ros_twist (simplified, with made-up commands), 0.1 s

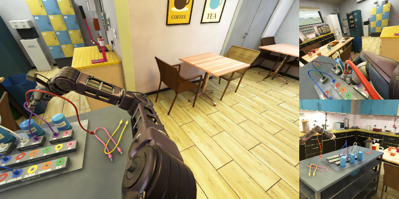R 567 -333 314, 51 60 -62, 77 -64 0, 3, tips 13 28 104, 13 50 106, 6 38 53, -8 36 46, -19 35 43. Base. Head -78 37. Camera 68 -90 596, 16 -78 -61, -98 -20 0

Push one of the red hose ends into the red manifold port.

twist: {linear: {x: 0.002, y: -0.004, z: -0.002}, angular: {x: 0.00, y: 0.00, z: 0.00}}
gripper: {position: 0.000}
thumb: {thumb_x: 0.000, thumb_y: 0.000, thumb_z: 0.000}
index: {index_x: 0.000, index_y: 0.000, index_z: 0.000}
middle: {middle_x: 0.000, middle_y: 0.000, middle_z: 0.000}
ring: {ring_x: 0.000, ring_y: 0.000, ring_z: 0.000}
little: {little_x: 0.000, little_y: 0.000, little_z: 0.000}
cmd_vel: {linear: {x: 0.141, y: 0.109}, angular: {z: 0.49}}
head: {pan: 0.00, tilt: 0.00}
